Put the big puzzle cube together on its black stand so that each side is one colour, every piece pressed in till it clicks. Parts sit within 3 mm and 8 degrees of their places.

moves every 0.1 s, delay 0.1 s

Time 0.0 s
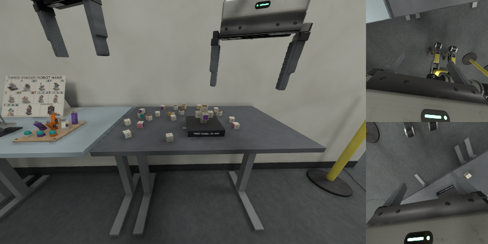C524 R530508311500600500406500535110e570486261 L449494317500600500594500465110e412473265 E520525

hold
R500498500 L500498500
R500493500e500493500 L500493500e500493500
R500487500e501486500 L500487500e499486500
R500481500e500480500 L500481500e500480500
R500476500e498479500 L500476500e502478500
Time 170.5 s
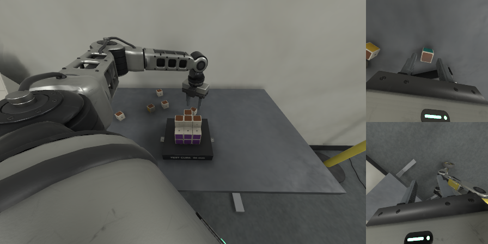C546 R610559223500600500457500410050e603518153 L513600369500600500587500451050e447531343 E546547

L500508500500500500470
hold
hold
hold
L500498500
L500487500500499500500
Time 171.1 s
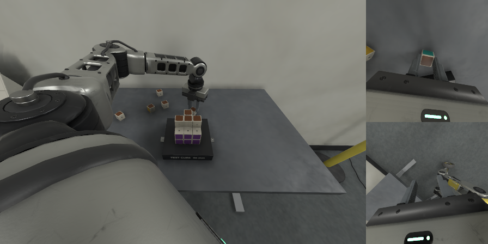C546 R610559223500600500457500410050e603518152 L513603369500600500587500451030e447533343 E546547

L500473499500497500500
L498459495500495500500
L495451491500492500500
Re500500500 L491449485500490500500e485482496
L487451478499489500500
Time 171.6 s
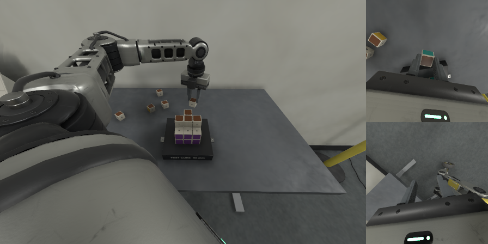C546 R610559223500600500457500410050e603518152 L512584366500600501592500460030e444528343 E546547

L483457471499487500500
L481464465499486500500
L478475459499485501500
L476485455499484501500
L477494459500485500500
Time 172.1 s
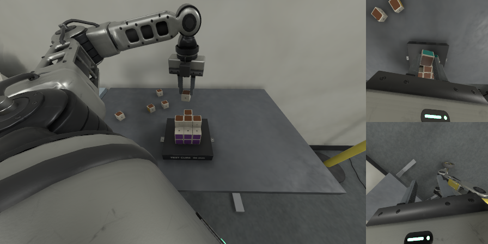C546 R610560223500600500457500410050e603518152 L501564348500600500599500484030e432523339 E546547

L481500467499488500500
L490506481
L497510493499498501500
L500508499
hold
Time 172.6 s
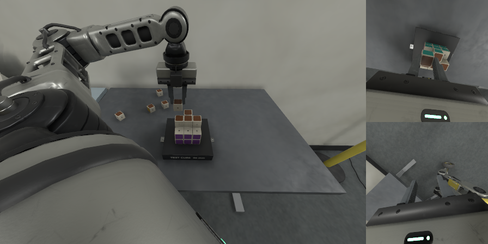C546 R610559223500600500457500410050e603518152 L495566336500600500600500499030e424524334 E546547

hold
hold
L501512499
L502522498
L502521497
L502514498
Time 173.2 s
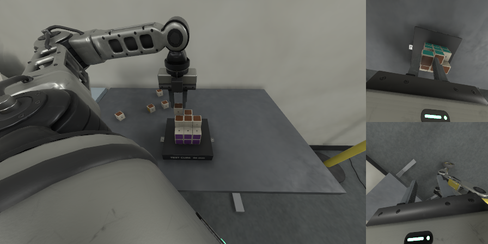C546 R610559223500600500457500410050e603518152 L495571336499600500600501498030e424525334 E546547

L502508499
L501504499500500499515
L501501499500500500508
L500500500
L499497500500500500500
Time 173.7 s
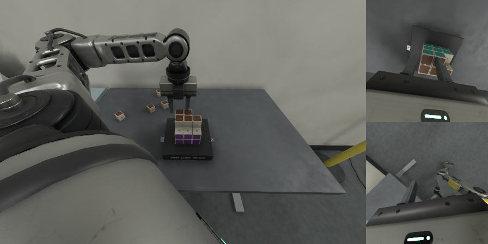C546 R610559223500600500457500410050e603518153 L496575335500600500600500499043e424526334 E546547

L496495500
L487496499
L481500499
L486505500
L495509500
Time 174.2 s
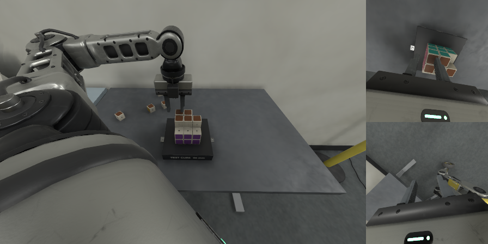C546 R610559223500600500457500410050e603518152 L491574335500600500600500499038e419526331 E546547

L499508500
hold
hold
L499497500
L499490502500501501500
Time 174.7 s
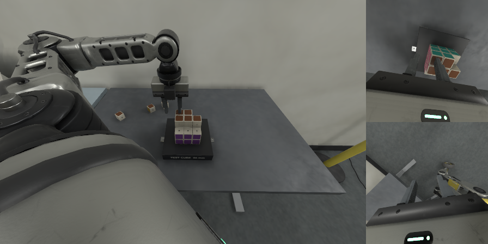C546 R610560223500600500457500410050e603518153 L490575335501600500600499498038e418526330 E546547

L496487514500507501500
L492490528500515501512
L488495539500521500500
L486499545500525500500
L485501548500527500500
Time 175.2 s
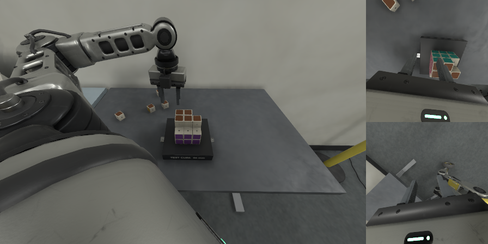C546 R610559223500600500457500410050e603518152 L487571345500600500598500479050e417526329 E546547

L485503549501528500500
L485509549501528500500
L486517547501527500500
L488529543501526500500
L489538537501525500500
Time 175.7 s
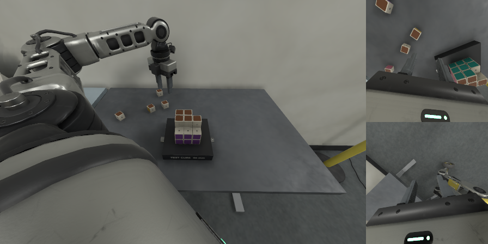C546 R610559223500600500457500410050e603518152 L479575371501600499575499434050e419527331 E546547

Re500500501 L492542526501520501500e509502506
L496540514501514500500
L499529506501508500500
L500519501
L501508500
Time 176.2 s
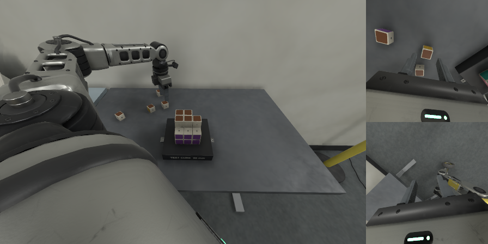C546 R610560223500600500457500410050e603518152 L475595383500600499550500414050e424529334 E546547

hold
hold
L500511500
L501520500
L501517500
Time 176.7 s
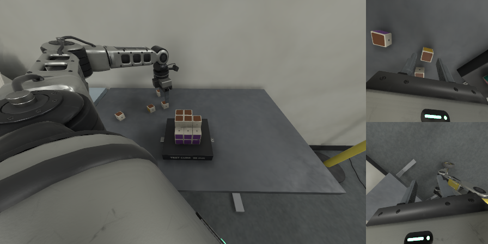C546 R610560223500600500457500410050e603518153 L475598383500600500550500414050e424529334 E546547

L500508500500500500470
L500503500
L500501500
hold
L500498500
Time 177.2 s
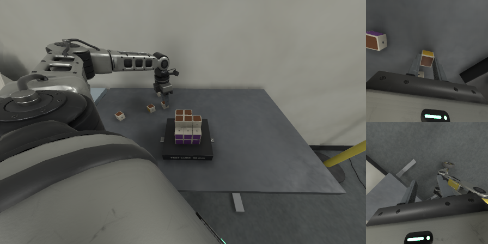C546 R610560223500600500457500410050e603518153 L475603383500600500550500413030e425530335 E546547

L501486499500501499500
L502471498500502499500
L507457492500505500500
L513448484500508501500
L519448476500510501500
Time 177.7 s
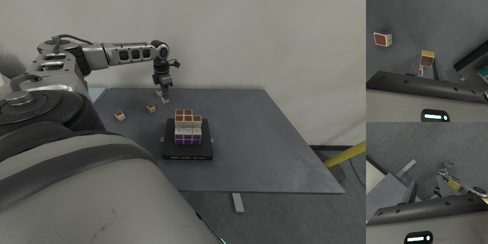C546 R610560223500600500457500410050e603518152 L477589381500600500545500411030e423529334 E546547

L524454470500511500500
L530462463499512500500
L534469459499512500500e513491506
L536477456500513500500e516490508
L537483454499514500500
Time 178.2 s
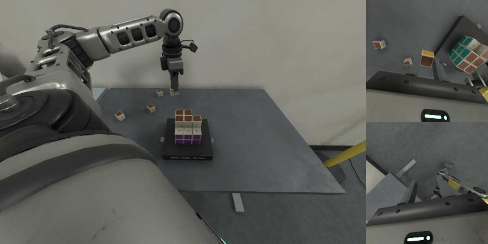C546 R610560223500600500457500410050e603518152 L492567362500600501525501403030e425525335 E546547

L538491452499514500500
L539496453499513500500
L534499458499511500500
L527501467500509500500
L515506481500506500500
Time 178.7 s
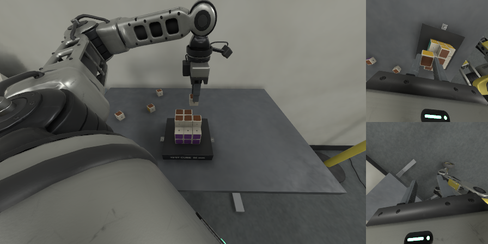C546 R610559223500600500457500410050e603518153 L512563338500600500502500400030e439521341 E546547

L505510494
L500508500499500499500
hold
L500500500
hold
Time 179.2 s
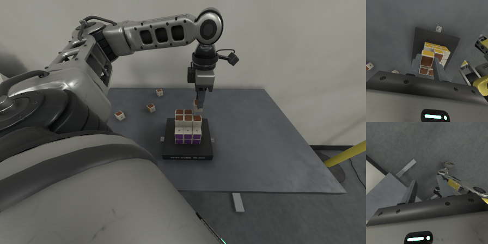C546 R610559223500600500457500410050e603518153 L514566335500600500499500400030e443522342 E546547

L500502500
L500512499500500501500
L499521498500500502500
L498520498e498504500
L498514498e498499499
L498508498e499499499
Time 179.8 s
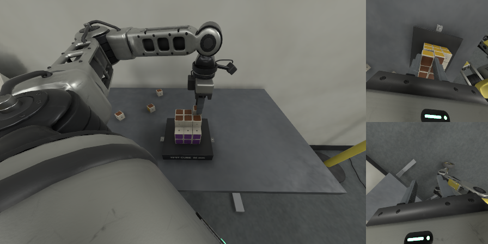C546 R610559223500600500457500410050e603518152 L514573334498600500499500400030e443523342 E546547

L499503499500500500515e499502500
L500501500500500500508
hold
hold
hold
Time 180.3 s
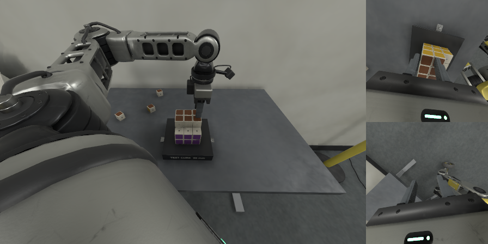C546 R610560223500600500457500410050e603518153 L513575334499600500499500400038e443524342 E546547

L500497501500500499500
L500495504500500498500
L499496513
L497500520
L498506515
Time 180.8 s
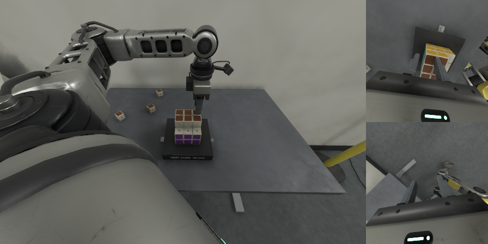C546 R610560223500600500457500410050e603518153 L513574338500600500498500400038e441524342 E546547

L500509505
L500507500
hold
hold
L500497499
L499490501501498500500
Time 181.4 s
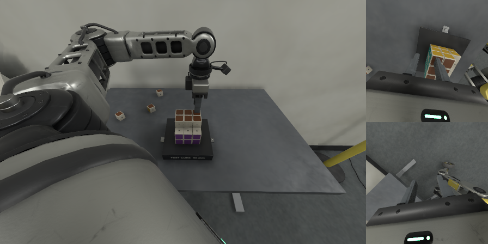C546 R610560223500600500457500410050e603518153 L513575341500600500499500400038e440524342 E546547

L492486512501488500500
L484488525500476500512
L477494537500466500500
L473498543500459500500
L471500545500457500500
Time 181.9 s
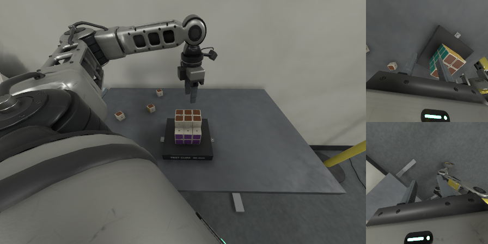C546 R610559223500600500457500410050e603518152 L505570352500600500538500407050e436524340 E546547

L471500546501457500500
L471500546501456500500
L471501546501456500500e496497497
L471504545500457500500
L472506545501457500500
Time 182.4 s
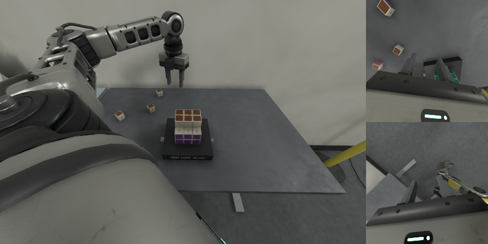C546 R610559223500600500457500410050e603518152 L489571377500600500594500466050e430524337 E546547

L472511545501457500500
L473516545501457500500
L474524542501458500500
L476530539501460500500
L481534531501465500500
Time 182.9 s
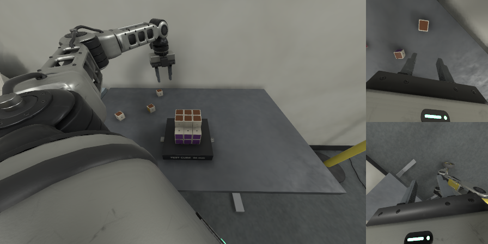C546 R610559223500600500457500410050e603518152 L475578399500600500593500537050e434526339 E546547

L487536522501472500500
L494530513501481500500
L498521506501489500500
L500511502
hold
